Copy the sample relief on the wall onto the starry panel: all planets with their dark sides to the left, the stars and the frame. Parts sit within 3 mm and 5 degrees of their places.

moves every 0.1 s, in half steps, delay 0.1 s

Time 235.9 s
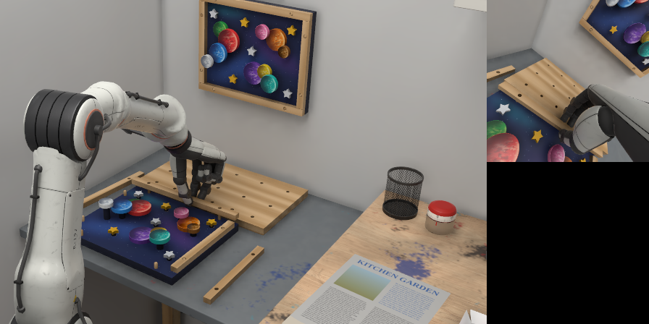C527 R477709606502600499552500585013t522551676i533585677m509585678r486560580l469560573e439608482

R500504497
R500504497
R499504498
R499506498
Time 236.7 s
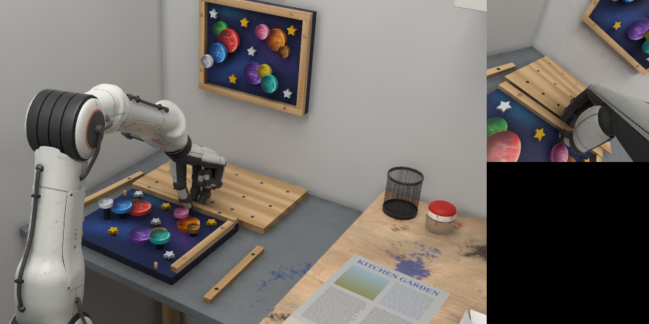C527 R477712606502600499552500585013t522551676i533585677m509585678r486560580l469560573e439609483

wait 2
R500500497t501513496i499495499r500501499
Rt500506498i500498499m500497498
R500498497t500499500i500500499m500501500r500499500
Rt500499500i500501500r500499500
Rt500498500i500501500m500502500
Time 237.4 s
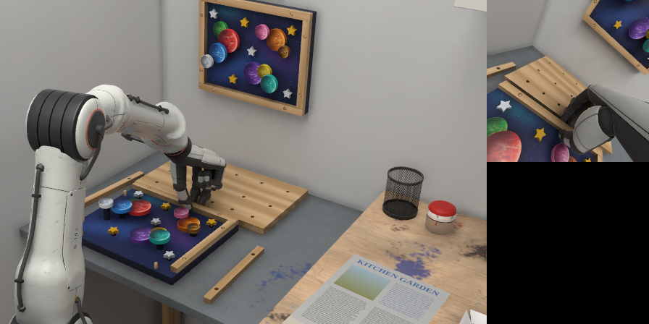C527 R477713606502600499552500585015t522549676i533586677m509586678r486560579l469560573e439609484

Rt500498500i500502500m500502500
Rt500498500i500502500m500502500
Rt500498500r500500501l500500501
Rt500498500m500501500r500499502l500499502
R499494498r500499502l500500504
R499488498r500499503l500499502
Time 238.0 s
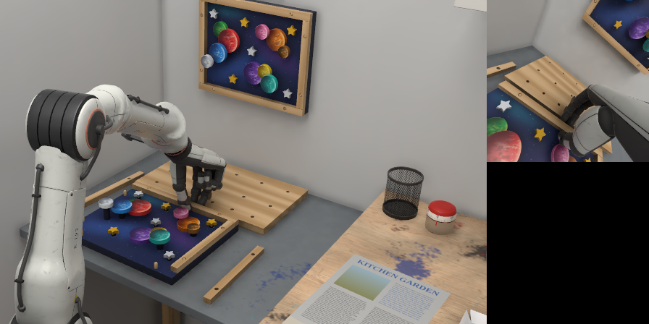C527 R477713606502600499552500585021t521546676i533588677m509588678r486559581l468560573e439609484

R500480497t500499500r500498503l500499502
R500474497t500499500r500497504l502497505
R485474503500496500500r500499508l501498504
R464476508500492500500t500499501i500501501r500500509l501498507
